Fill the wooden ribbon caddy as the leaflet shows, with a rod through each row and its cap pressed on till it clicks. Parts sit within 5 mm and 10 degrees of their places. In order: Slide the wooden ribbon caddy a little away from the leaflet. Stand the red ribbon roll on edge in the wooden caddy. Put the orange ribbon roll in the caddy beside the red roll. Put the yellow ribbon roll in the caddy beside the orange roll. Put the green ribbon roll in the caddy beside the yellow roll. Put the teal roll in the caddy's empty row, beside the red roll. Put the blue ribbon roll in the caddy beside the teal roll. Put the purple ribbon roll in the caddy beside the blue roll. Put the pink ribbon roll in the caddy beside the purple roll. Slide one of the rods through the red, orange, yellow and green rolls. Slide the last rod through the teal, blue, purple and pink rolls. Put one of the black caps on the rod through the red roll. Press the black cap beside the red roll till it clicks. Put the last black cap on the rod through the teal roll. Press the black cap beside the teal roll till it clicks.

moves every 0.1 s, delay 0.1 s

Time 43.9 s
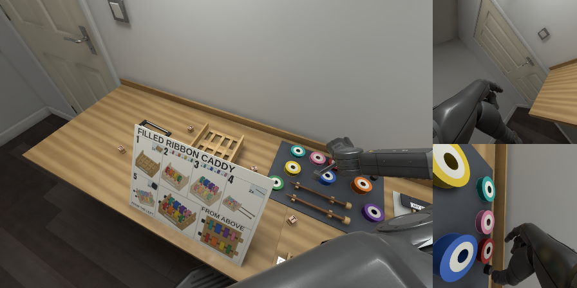C550 R618649359567573513481500598044t515506625i515587625m507544574r490540566l479539560e625556286 L344581291480582553528557423072t515512623i515395624m506456574r490460566l478461560e387601191 E480550

hold
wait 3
R499508501
R499517501
R499524501
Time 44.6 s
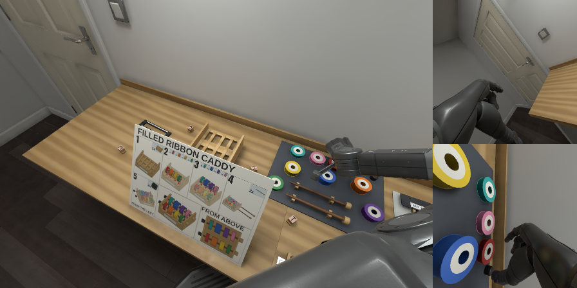C550 R618652359567573513481500598044t515506625i515587625m507544574r490540566l479539560e625559287 L344581291480582553528557423072t515512623i515395624m506456574r490460566l478461560e387601192 E480550

R499522501
R499518501
R500513500t500502500i500497500
R500508500t500504500i500495500
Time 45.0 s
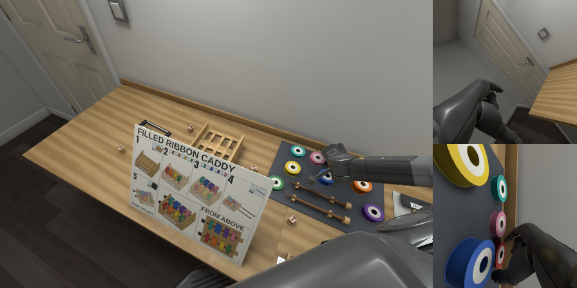C550 R618659359567573513481500598044t515506625i515586625m507544574r490540566l479539560e623565288 L344581291480582553528557423072t515512623i515395624m506456574r490460566l478461560e387601191 E480550

hold
R499501501t500503500i500495500
Rt500503500i500495500
Rt500503500i500495500
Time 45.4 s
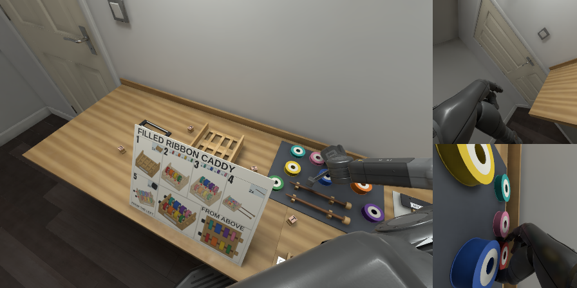C550 R618660360567573513481500598037t515510625i515580625m507544574r490540566l479539560e623566288 L344581291480582553528557423072t515512623i515395624m506456574r490460566l478461560e387601191 E480550

R500500500t500501500i500498500
Rt501507499i501493499m500500499r500500499l500500499
Rt501513499i501487499m500500497r500500497l501500497
Rt501515499i501486498
Rt501517498i501484497m500500497r500500497l501500497
Ri502484497m500500497r500500497l501500497
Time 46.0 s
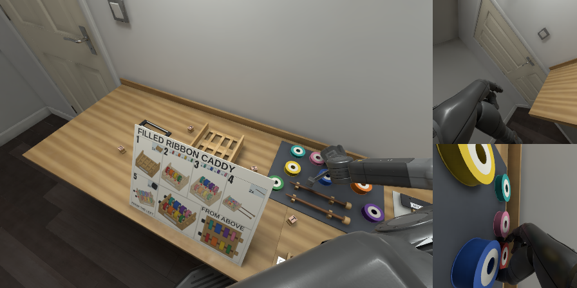C550 R618660359567573513481500598034t515512624i515577625m507544570r490540562l479539556e623566288 L344581291480582553528557423072t515512623i515395624m506456574r490460566l478461560e387601191 E480550

Rm500500497
Rm500500497r500500497l500500498
Rm500500497l500500498
Rm500500497r500501497
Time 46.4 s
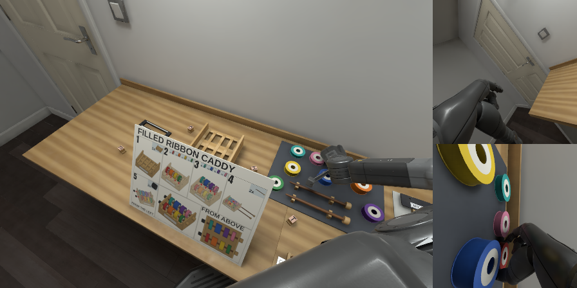C550 R618660359567573513481500598033t515512624i515577625m507544567r490540559l479539554e623566288 L344581291480582553528557423072t515512623i515395624m506456574r490460566l478461560e387601191 E480550

Rm500500497l500501498
hold
R499496500m500501498r499501499
R499484500500502500500
R492471501501506503500r500501499l500501499
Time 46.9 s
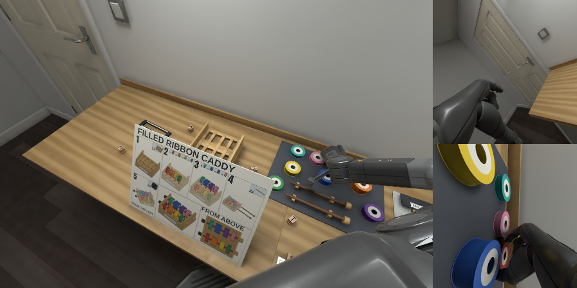C550 R618660359567573513481500598034t515512624i515577625m507544563r490541557l479540552e624564288 L344581291480582553528557423072t515512623i515395624m506456574r490460566l478461560e387601191 E480550

R475461502503514509500
R455460502503520516500
R441464502503522522500r499501499l500501500
R435471501503520527500
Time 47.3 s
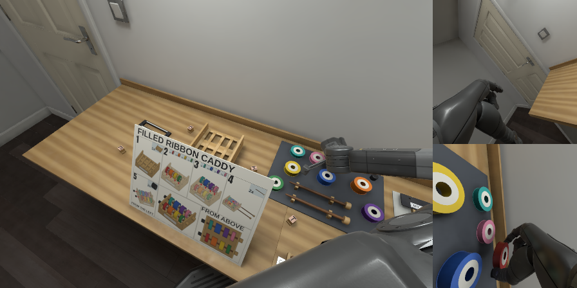C550 R607646359558582503500496600034t515512624i515577625m507545563r490542556l478541551e624561289 L344581291480582553528557423072t515512623i515395624m506456574r490460566l478461560e387601191 E480550

R434477501503518530500e495504509
R434479501503517533500
R433481502502516534500
R433483503502515534500
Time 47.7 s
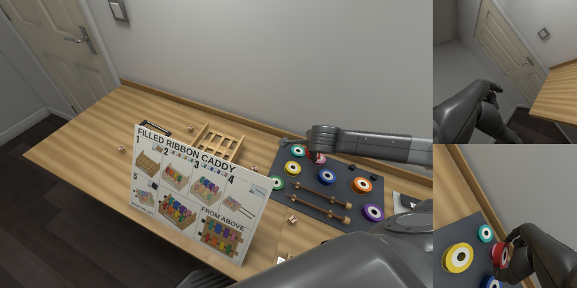C550 R581639359522597497525497597034t515512624i515577625m507545563r489543556l478542551e622563292 L344581291480582553528557423072t515512623i515395624m506456574r490460566l478461560e387601191 E480550

R432485505501513533500
R433488505501511531500
R431490506501510529500
R431492508501509526500
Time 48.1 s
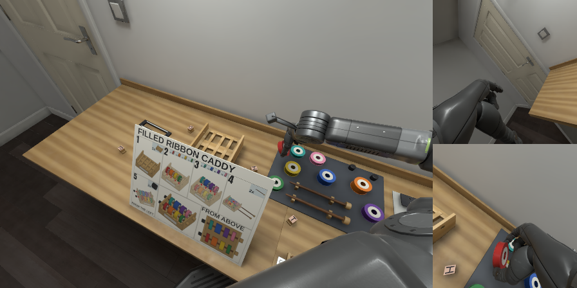C550 R551633361476597499541511591034t515512624i515577625m507545563r489543556l478542551e618570296 L344581291480582553528557423072t515512623i515395624m506456574r490460566l478461560e387601191 E480550

R430495510501508523500e471535521
R431498510500507519500
R430501511501506517500
R429503512501505514500
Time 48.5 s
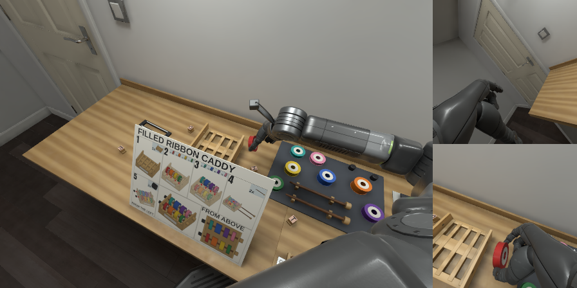C550 R523632364451587503545522586034t515512624i515577625m507545563r489543556l478542551e605584304 L344581291480582553529557423072t515512623i515395624m506456574r490460566l478461560e387601191 E480550

R430506513502504511500
R429510513503503508500e442534520
R433516514504503505500t502516498r500501500e441528517
R439521513504502502500
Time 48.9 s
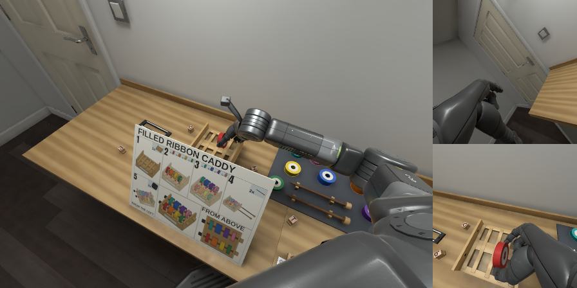C550 R497635369442581508546525585034t515512624i515577625m507545563r489543556l478542551e585597311 L344581291480582553529557423072t515512623i515395624m506456574r490460566l478461560e387601191 E480550

R453524511504501500500
R469522508504500498500
R486515504
hold
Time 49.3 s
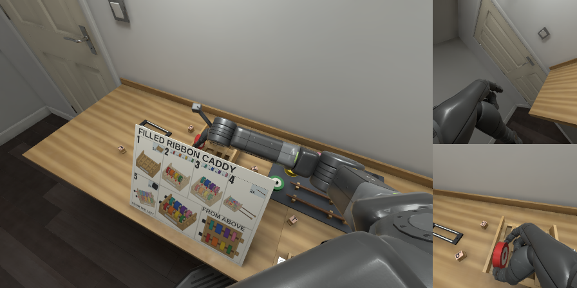C550 R483642373443581511547521586034t515512624i515577625m507545563r490543556l478542551e571603312 L344582291480582553529557423072t515512623i515395624m506456574r490460566l478461560e388601191 E480550

hold
hold
hold
hold
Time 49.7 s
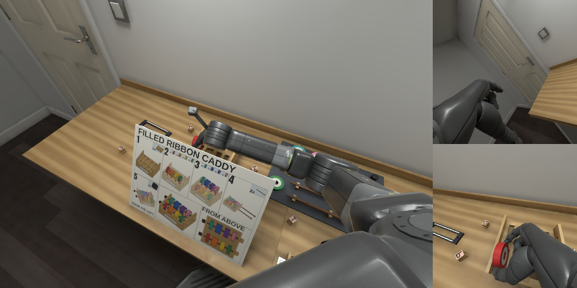C550 R483643373443581512547520586034t515512624i515577625m507545563r490543556l478542551e570603312 L344581291480582553529557423072t515512623i515395624m506456574r490460566l478461560e388601191 E480550

R502499500
hold
R503499500
hold
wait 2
